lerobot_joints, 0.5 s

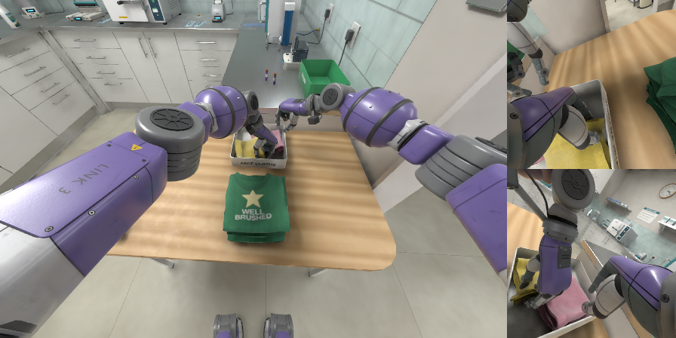R joints 92 33 -71 65 90 -39 -26, 681 -109 913, 17 17 -97, 69 69 24, 10, tips 15 29 124, 15 65 126, 7 43 74, -10 40 66. L joints 103 -6 -109 21 124 -60 -52, 603 -34 827, -16 21 -97, -28 93 25, 7, tips 16 -31 124, 15 -63 126, 7 -43 73, -10 -40 64. Torso joints 436. Base. Head 0 52. Camera 160 0 1312, 62 0 -78, 0 -100 0
{"right_j1.pos": 92.3, "right_j2.pos": 32.9, "right_j3.pos": -70.5, "right_j4.pos": 64.6, "right_j5.pos": 89.8, "right_j6.pos": -39.1, "right_j7.pos": -26.1, "right_grip.pos": 10, "right_thumb_x.pos": 15.3, "right_thumb_y.pos": 29.1, "right_thumb_z.pos": 124.4, "right_index_x.pos": 15.0, "right_index_y.pos": 64.5, "right_index_z.pos": 125.6, "right_middle_x.pos": 6.6, "right_middle_y.pos": 43.4, "right_middle_z.pos": 74.5, "right_ring_x.pos": -9.6, "right_ring_y.pos": 39.9, "right_ring_z.pos": 65.7, "left_j1.pos": 102.9, "left_j2.pos": -6.3, "left_j3.pos": -109.3, "left_j4.pos": 21.4, "left_j5.pos": 124.2, "left_j6.pos": -60.2, "left_j7.pos": -52.0, "left_grip.pos": 7, "left_thumb_x.pos": 15.5, "left_thumb_y.pos": -31.2, "left_thumb_z.pos": 123.9, "left_index_x.pos": 15.4, "left_index_y.pos": -62.8, "left_index_z.pos": 125.5, "left_middle_x.pos": 6.6, "left_middle_y.pos": -43.5, "left_middle_z.pos": 72.5, "left_ring_x.pos": -9.9, "left_ring_y.pos": -40.3, "left_ring_z.pos": 64.5, "t1.pos": 435.8, "forward.pos": 0.0, "left.pos": 0.0, "turn_left.pos": 0.0, "pan.pos": -0.1, "tilt.pos": 51.7}

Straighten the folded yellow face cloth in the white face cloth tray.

{"right_j1.pos": 92.3, "right_j2.pos": 32.9, "right_j3.pos": -70.5, "right_j4.pos": 64.6, "right_j5.pos": 89.8, "right_j6.pos": -39.1, "right_j7.pos": -26.1, "right_grip.pos": 10, "right_thumb_x.pos": 15.2, "right_thumb_y.pos": 29.3, "right_thumb_z.pos": 124.3, "right_index_x.pos": 14.7, "right_index_y.pos": 64.3, "right_index_z.pos": 125.5, "right_middle_x.pos": 6.4, "right_middle_y.pos": 43.5, "right_middle_z.pos": 74.0, "right_ring_x.pos": -9.8, "right_ring_y.pos": 40.0, "right_ring_z.pos": 65.2, "left_j1.pos": 104.6, "left_j2.pos": -6.7, "left_j3.pos": -111.9, "left_j4.pos": 25.2, "left_j5.pos": 120.1, "left_j6.pos": -59.1, "left_j7.pos": -51.3, "left_grip.pos": 6, "left_thumb_x.pos": 14.8, "left_thumb_y.pos": -31.5, "left_thumb_z.pos": 123.8, "left_index_x.pos": 15.5, "left_index_y.pos": -62.5, "left_index_z.pos": 125.3, "left_middle_x.pos": 6.5, "left_middle_y.pos": -43.7, "left_middle_z.pos": 72.1, "left_ring_x.pos": -9.9, "left_ring_y.pos": -40.3, "left_ring_z.pos": 64.6, "t1.pos": 435.8, "forward.pos": 0.0, "left.pos": 0.1, "turn_left.pos": 0.0, "pan.pos": -0.1, "tilt.pos": 51.7}
